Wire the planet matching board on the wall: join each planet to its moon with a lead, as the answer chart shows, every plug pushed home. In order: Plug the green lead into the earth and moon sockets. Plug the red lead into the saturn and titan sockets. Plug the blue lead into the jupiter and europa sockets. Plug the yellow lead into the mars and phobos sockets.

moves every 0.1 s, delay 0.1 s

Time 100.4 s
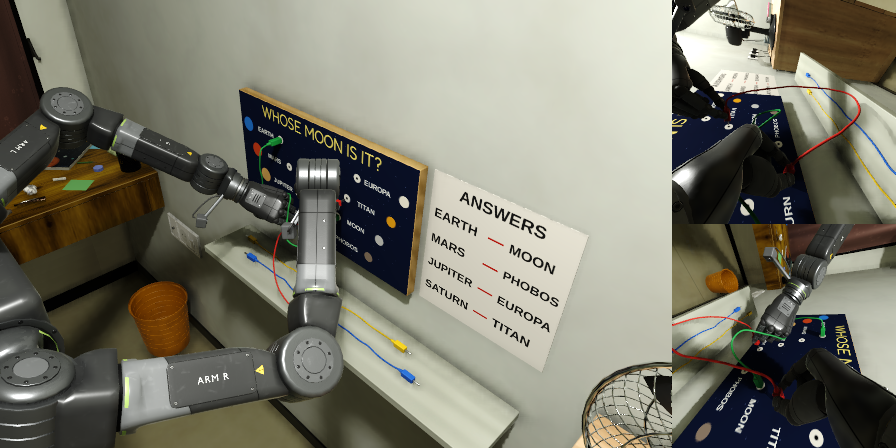C535 R499647481550572548431500572001t516536624i517558625m506545562r490543556l478541551e489646375 L475677506555572542429514569001t513464626i516442627m506455563r490457556l478458551e364608500

R503499502500499500500 L504499502
R504499503 L503499503
R504498503 L503498503
R503498503 L503499503
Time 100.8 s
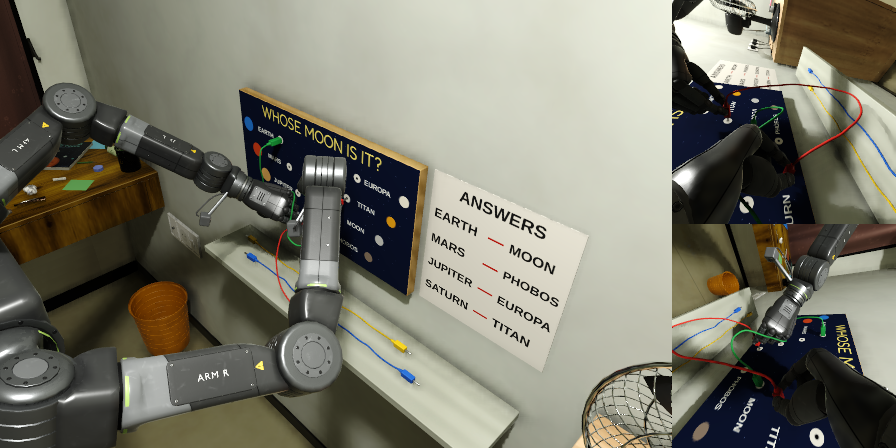C535 R501647483549572548430500571001t516536624i517558625m506545562r490543556l478541551e488646376 L477677507552574543426514566001t513464626i516442627m506455563r490457556l478458551e367605499

R502499502 L503499503
Lt503485495i503515495
Lt503483495i503517495
Lt503481494i503518493
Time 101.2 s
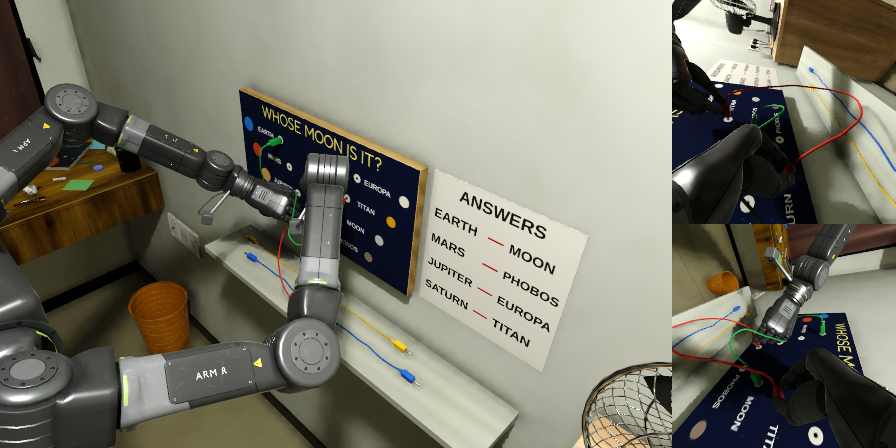C535 R501647483549572548430500571001t516536624i517558625m506545562r490543556l478541551e488645377 L478677508552574543426514566001t513464626i516442627m506455563r490457556l478458551e368606498

Lt503480493i503520492
Lt503477492i503522491
Lt504476492i503523491
R500499499 Lt503481494i499518493
